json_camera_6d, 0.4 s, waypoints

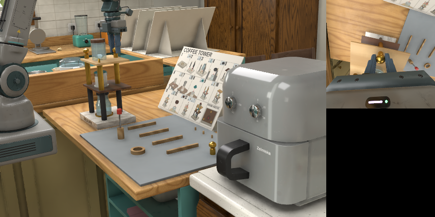R -195 -239 1756, 6 96 28, 74 15 -66, 22. Base. Camera 1422, -5 -96 -27
{"arm": {"position": [-0.195, -0.239, 1.756], "rotation": [0.670, -0.244, 0.701, 0.740, 0.146, -0.656], "gripper": 0.022}, "base": [0.000, 0.000, 0.000]}

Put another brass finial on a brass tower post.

{"arm": {"position": [-0.195, -0.239, 1.756], "rotation": [0.670, -0.243, 0.701, 0.740, 0.146, -0.656], "gripper": 0.035}, "base": [0.000, 0.000, 0.000]}
